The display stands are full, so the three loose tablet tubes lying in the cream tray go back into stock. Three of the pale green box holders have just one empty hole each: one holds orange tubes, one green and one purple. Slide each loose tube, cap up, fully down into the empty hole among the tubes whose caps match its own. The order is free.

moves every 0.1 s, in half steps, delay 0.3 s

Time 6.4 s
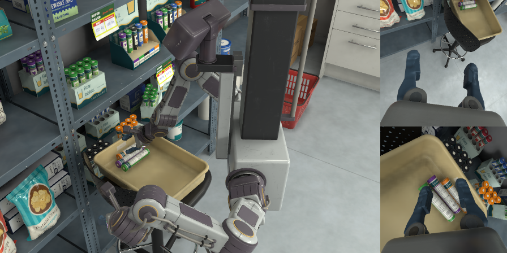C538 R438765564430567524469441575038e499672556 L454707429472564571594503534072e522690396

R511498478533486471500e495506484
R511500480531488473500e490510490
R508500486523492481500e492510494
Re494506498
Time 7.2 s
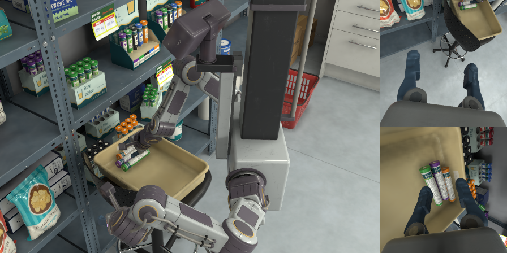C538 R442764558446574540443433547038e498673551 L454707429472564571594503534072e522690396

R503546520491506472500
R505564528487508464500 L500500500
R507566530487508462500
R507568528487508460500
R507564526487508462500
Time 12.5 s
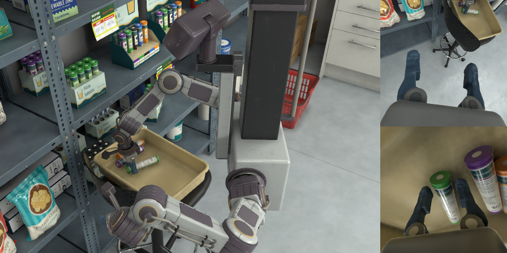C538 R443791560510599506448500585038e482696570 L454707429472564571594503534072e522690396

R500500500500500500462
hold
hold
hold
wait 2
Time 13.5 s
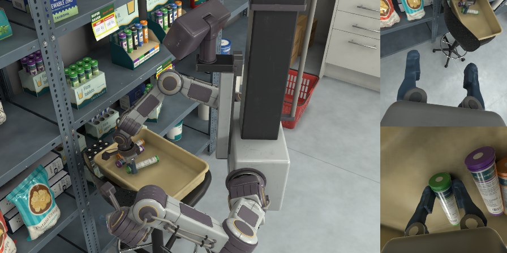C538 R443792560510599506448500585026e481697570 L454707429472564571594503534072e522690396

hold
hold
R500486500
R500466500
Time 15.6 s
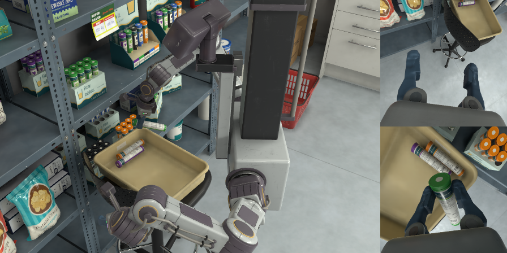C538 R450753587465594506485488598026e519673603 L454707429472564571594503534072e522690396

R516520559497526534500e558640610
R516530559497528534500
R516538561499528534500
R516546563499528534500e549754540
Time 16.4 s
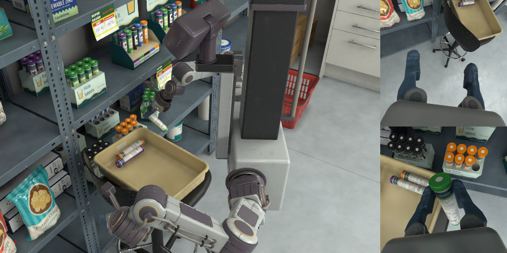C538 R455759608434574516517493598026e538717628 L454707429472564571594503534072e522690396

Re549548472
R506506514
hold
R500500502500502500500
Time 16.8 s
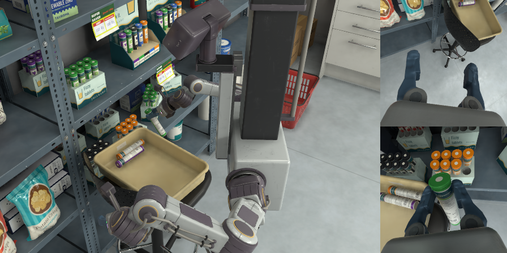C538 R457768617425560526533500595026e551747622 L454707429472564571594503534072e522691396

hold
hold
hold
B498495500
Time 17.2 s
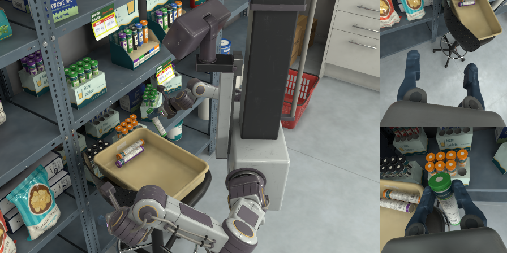C538 R458768619424559529535500594026e554749621 L454707429472564571594503534072e522690396

B494485499
B489473499
B485461499
B481452499
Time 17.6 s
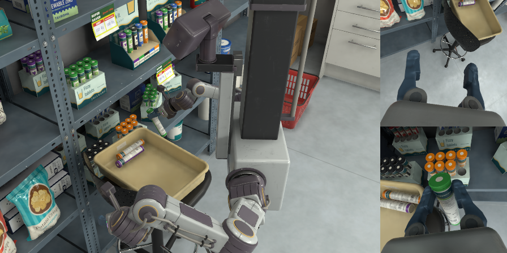C538 R458768619424559529536500593026e555749623 L454707429472565571594503534072e523690398

B479446499
B477442499
B476440499
B476441499
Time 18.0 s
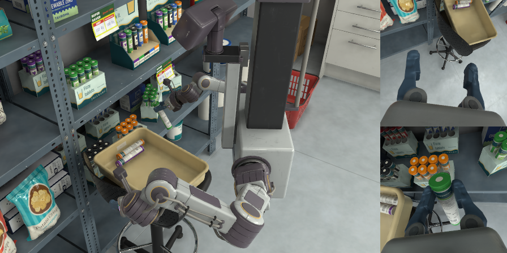C538 R466768638425559529536500593026e563749642 L461707448473564571594503534072e531690417

B478444499
B480450499
B483458499
B487467499
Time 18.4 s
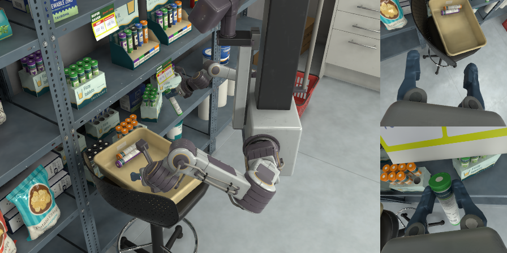C538 R477768660425559529536500593026e572749661 L471707470473564572594503533072e539690436

B492478499
B496490500
hold
hold
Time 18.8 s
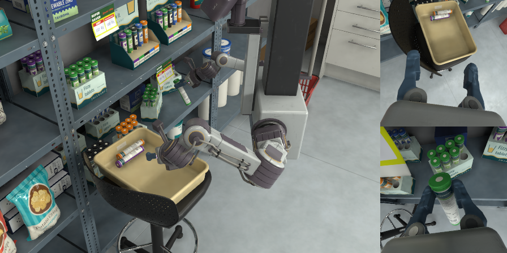C538 R486768680425559530537500593026e581749680 L480707489473564572594503533072e547690455

hold
hold
hold
hold
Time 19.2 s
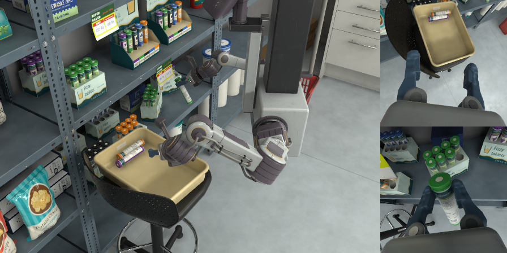C538 R486768681425559530537500593026e582749682 L480707491473564571594503533072e548690457

hold
Re502490504
Re506466514
Re511444522
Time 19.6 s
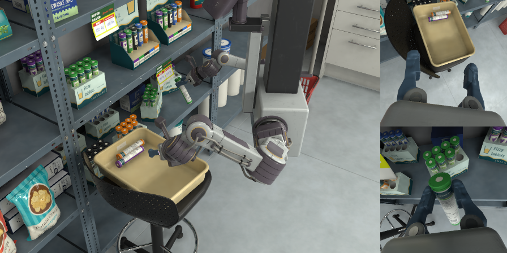C538 R486768681425559530537500593026e582749682 L480707491473564572594503533072e548690458

Re509432524
Re507432522
Re503438518
Re498444514
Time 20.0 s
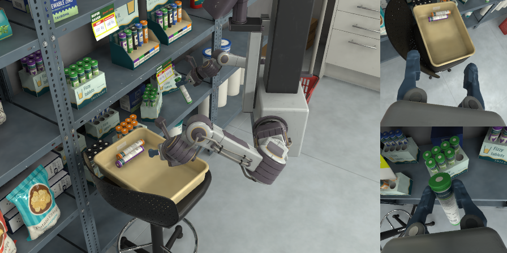C538 R487768682425559530537500593026e583741685 L480707491473564572594503533072e548690458

Re496450510
Re496452510
Re496458508
Re494462504
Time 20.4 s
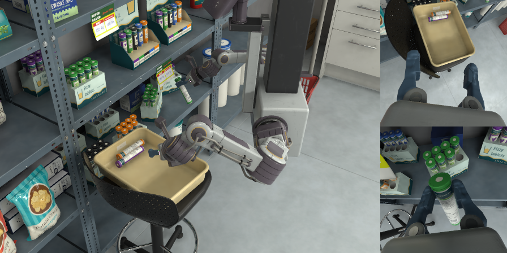C538 R487768682425559530537500593026e583731688 L480707491473564572594503533072e548690458

R494500504500498504500
R483500519505494518500e518488497
R473500535507490530500e526496495
R472498547511490538500
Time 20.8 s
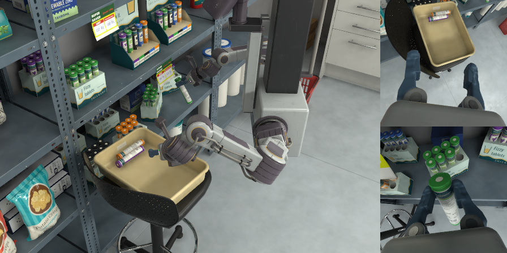C538 R486768681425559529537500593026e583725689 L480707491473564572594503533072e548690458

R472496553511488542500
R472494553513488544500
R470496553513488544500
R470496553513490542500
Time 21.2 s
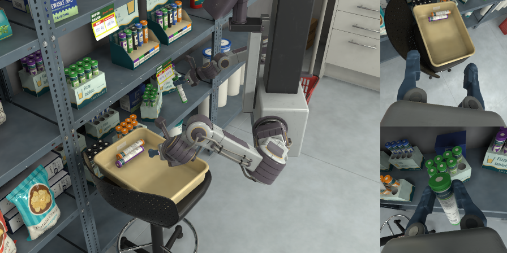C538 R482769686416548527532502595026e585724689 L480707491473564572594503533072e548690458

R472498551511490542500
R472498551511490542500
R472500549513490540500
R467502545513490538500
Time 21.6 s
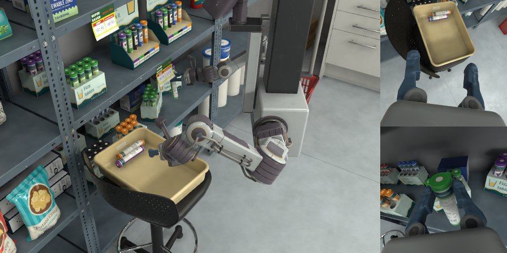C538 R476768696405520523524503597026e578725690 L480707491473564572594503533072e548690458

R461506535511490536500
R453514524509492532500
R452522510505496526500
R468526501
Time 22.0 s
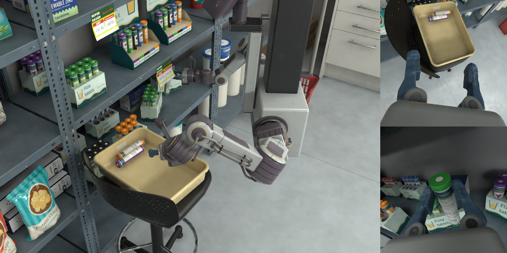C538 R472769704402500519519501598026e564726690 L480707491473564572594503533072e548690458

R488526498
R504522500
R504518502500500496500
R488514504497500484500
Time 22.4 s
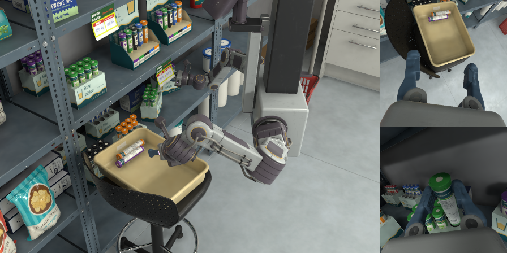C538 R464772707402483514514500599026e547737684 L480707491473564571594503533072e548690458

R474516505497500470500
R466518507495500462500
R470518505495500466500
R482512503497500478500
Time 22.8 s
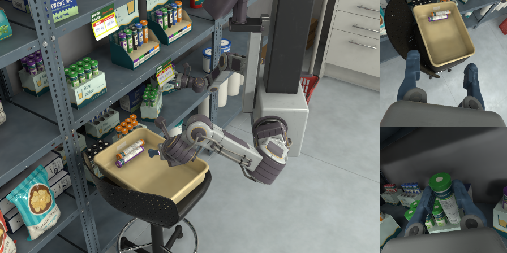C538 R464775707402485514515500599026e546739682 L480707491473564572594503533072e548690458

hold
R498502500
hold
hold
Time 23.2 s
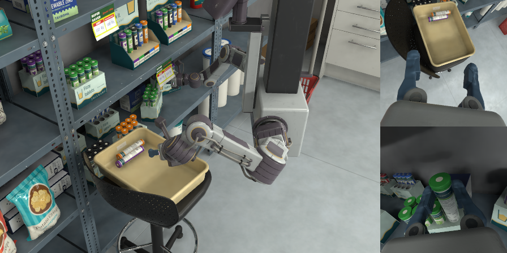C538 R459778708401504515515500599026e546731685 L480707491473564572594503533072e548691458

R492514502498500490500
R484526505497500484500
R486534504497500484500
R492534502
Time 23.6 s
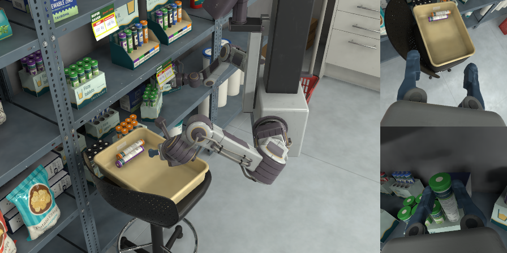C538 R458779708401507515515500599026e546731685 L480707491473564572594503533072e548690458

R498526500
R500516498
hold
R500504500
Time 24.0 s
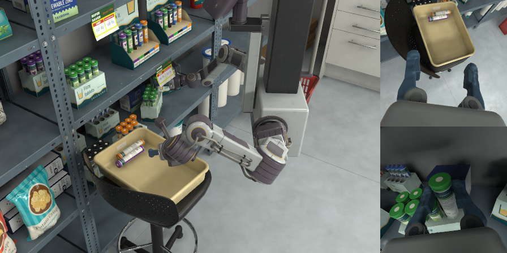C538 R456784708402514514514500599026e544733683 L480707491473564572594503533072e548690458

hold
hold
hold
R500500500500500500512
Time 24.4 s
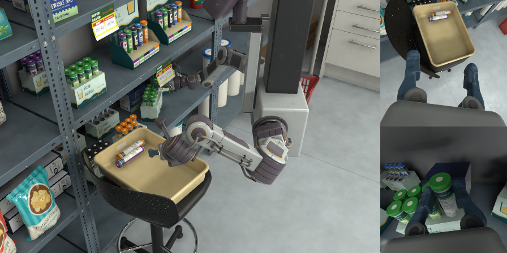C538 R456786708402514514515500599026e543734683 L480707491473564572594503533072e548690458

hold
hold
hold
hold
hold
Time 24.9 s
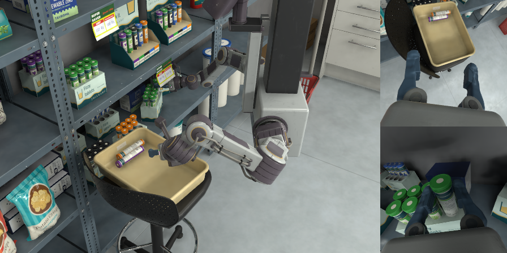C538 R456786708402514514515500599035e543734683 L480707491473564572594503533072e548690458

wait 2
R524498495
R548498488502500498500
R565496474508498492500
R569496460516496485500
R566496442523492477500
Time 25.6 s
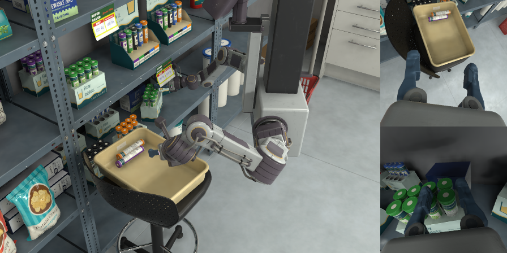C538 R458785708402514515515500599038e546732684 L480707491473564572594503533072e548690458

R562496428527490473500
R557496416529488469500
R551496408529488469500
R539490401529486469500
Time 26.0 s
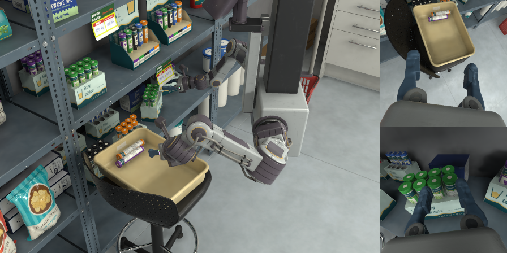C538 R469785702403520515513491599038e555726688 L480707491473564572594503533072e548690458

R527486397531486469500
R510482394533486467500
R498480390533486467500
R486478384531488467500
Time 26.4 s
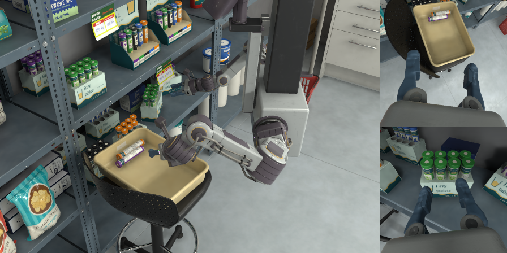C538 R478784687408535515505472596038e575727690 L481707491473564572594503533072e548690458

R480478383531488467500
R476478385531490469500
R476476391531490471500
R476474395531490471500e281402407
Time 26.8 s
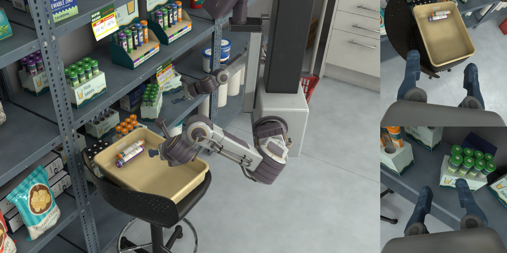C538 R479781669415550516490455589038e573726690 L480707491473564572594503533072e548690458

R474470395533492471500e279400355
R472468389533494471500e308398316
R472468385535494471500e355396293
R474468385535494469500e407402287
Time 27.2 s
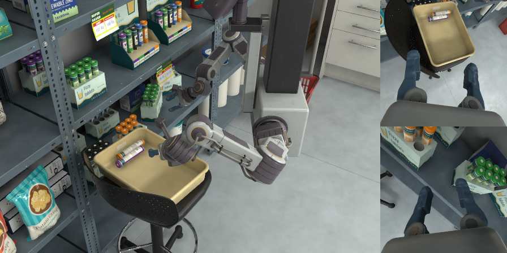C538 R475777646425563520472443577038e534709678 L480707492473564572594503533072e548690458

R476470385535494469500e449416294
R476470385535494469500e481432305
R478472385533492469500e502454318
R483478409525492475500e510476370
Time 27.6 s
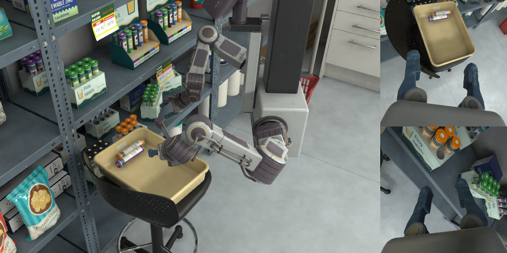C538 R470772627435570529458435563038e514692643 L480707491473565571594503533072e548690458

R492488446
hold
hold
hold
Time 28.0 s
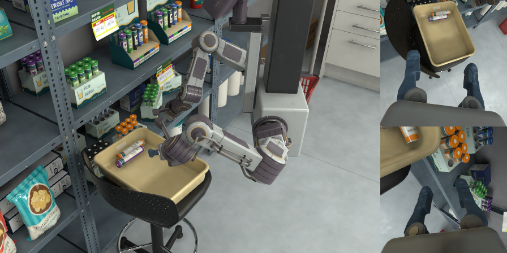C538 R466768609446574540444433549038e514686619 L480707491473565571594503533072e548690458

hold
R500500500
B501502500
B505509500
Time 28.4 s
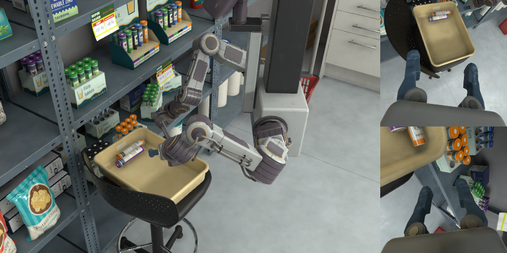C538 R466768608446574540443433548038e514686618 L480707491473564572594503533072e548690458

B512520500
B519532500
B525541500
B529548500
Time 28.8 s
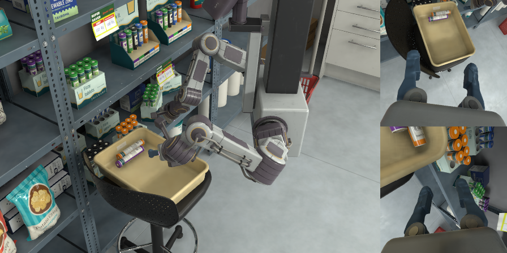C538 R465768606446574540443433548038e512686615 L479708490473564572594503533072e546691454

B531552500
B531552501
B529549501
B525542500
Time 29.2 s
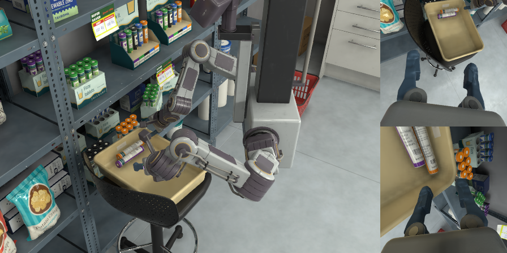C538 R455768590446574540443433548038e503686601 L469707474473564572594503533072e537691440

B520533500
B513521500
B506509500
hold
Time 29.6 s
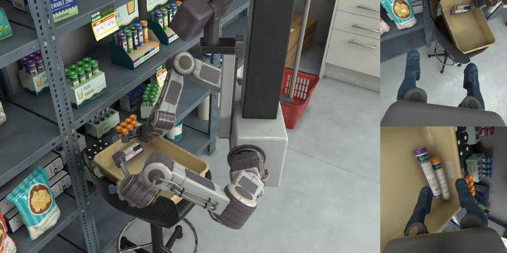C538 R441768569446574540443433548038e489686580 L455707453473564571594503533072e523691420

hold
hold
hold
hold
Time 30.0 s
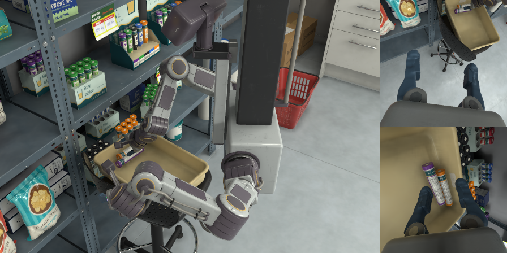C538 R437768564446574540443433548038e486686575 L452707448473564572594503533072e520690414

hold
hold
R498520508496504486500
R496540514491506474500
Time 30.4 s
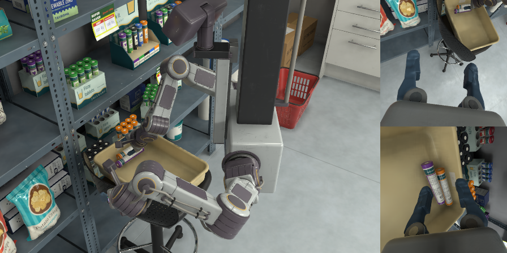C538 R438768564446574540443433548038e486686575 L452707448473564572594503533072e520691414

R495554522487508464500
R495556522487510462500
R497556522487510460500
R497552520487508462500
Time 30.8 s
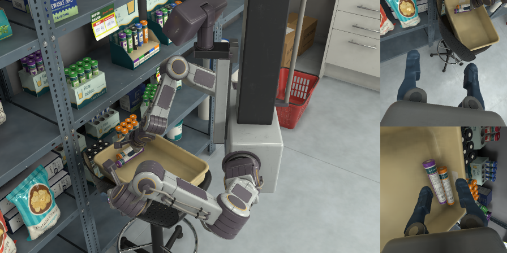C538 R437772566454580539438440551038e484689578 L452707448473564572594503533072e520691414

R498536514489506474500
R498518508
hold
hold
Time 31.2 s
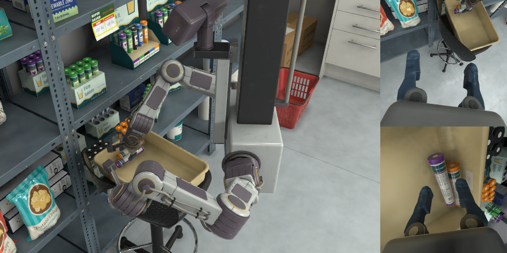C538 R437780569474590535431457558038e481694581 L452707448473564572594503533072e520691414

hold
R500516506
R502532512
R502538512
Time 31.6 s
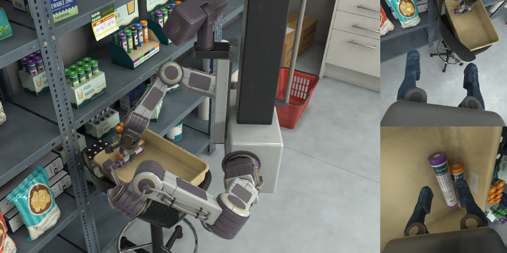C538 R437783570479592533429463560038e480696581 L452707448473564572594503533072e520691414

R500532508
R498524504
R498518500
R502510498
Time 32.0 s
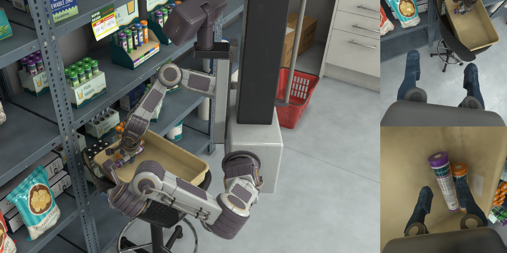C538 R437788572479592533429463560038e479699582 L452707448473564572594503533072e520690414

R506504496
R512500492
R518498487
R525498479
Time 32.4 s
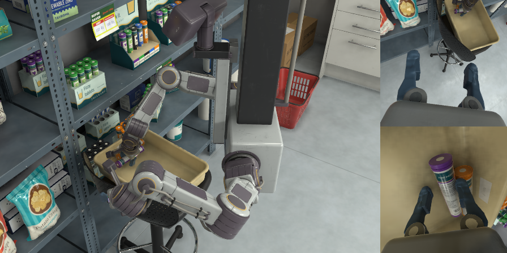C538 R437790572479592533429462560038e479701582 L452707448473564572594503533072e520690414

R531500475
R533502473
R533500473
R523494481
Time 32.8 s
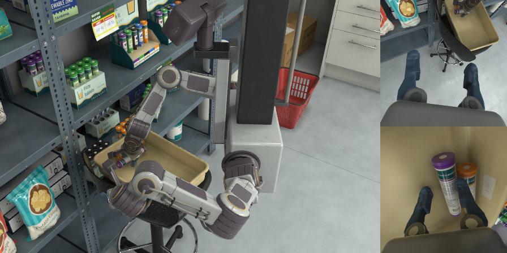C538 R439790569479592533430462560038e479700581 L452707448473564572594503533072e520691414

R512488490498498496500
R494486496492494486500
R480490499485490476500
R472492499479488469500
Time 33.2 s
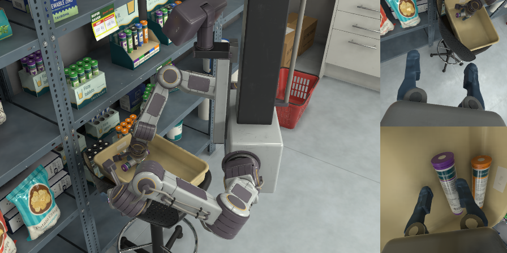C538 R444790566479592533430462560038e479699580 L452707448473564572594503533072e520691414

R470494497475488467500
R472494497473486467500
R472492497475486469500
R480494497483490479500
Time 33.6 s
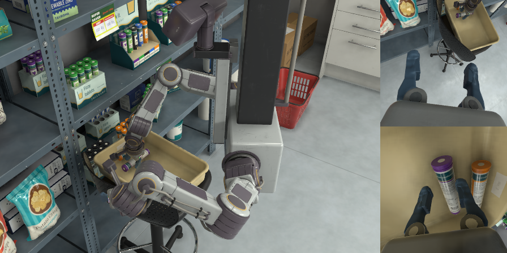C538 R441787565491597524422478558038e479699583 L452707448473564572594503533072e520691414

hold
hold
hold
hold
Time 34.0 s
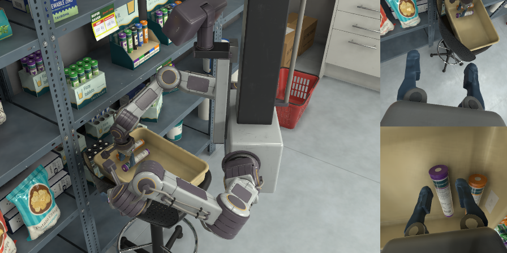C538 R437786564505599512416498554038e479701582 L452707448473564572594503533072e520691414

R504504498498512500500
R508508496498520500500
R510520498500520500500
R506530500
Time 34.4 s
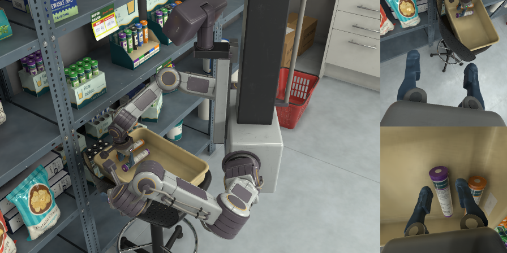C538 R437786564507599511416500554038e479702581 L452707448473564572594503533072e520690414

R502530500500504500500
R500522500
R500512500
hold
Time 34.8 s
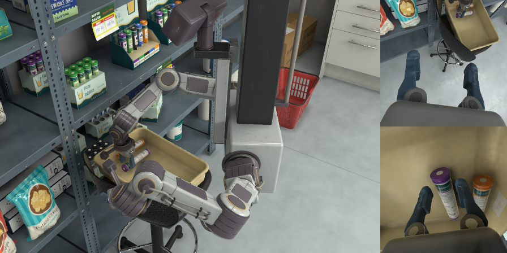C538 R438790564508599510422500562038e478705582 L452707448473564572594503533072e520690414

hold
hold
R500500500500500500462
hold
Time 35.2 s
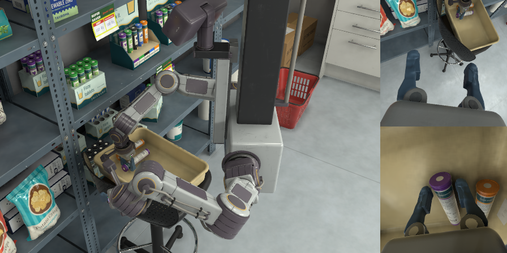C538 R438792564508599509422500562038e478706582 L452707448473564572594503533072e520690414

hold
hold
hold
hold
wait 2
